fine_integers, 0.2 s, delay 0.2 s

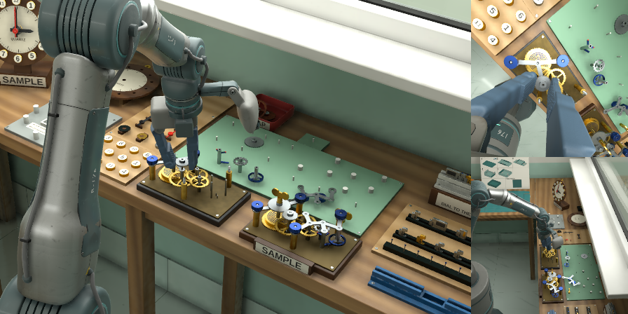R 558 8 64, 17 -2 -99, 35 -93 8, 24. Base. Camera -617 -439 934, 79 24 -56, 32 -95 5
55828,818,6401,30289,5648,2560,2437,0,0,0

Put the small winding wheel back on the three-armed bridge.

55804,795,5621,30288,5657,2561,2144,4,-17,-2
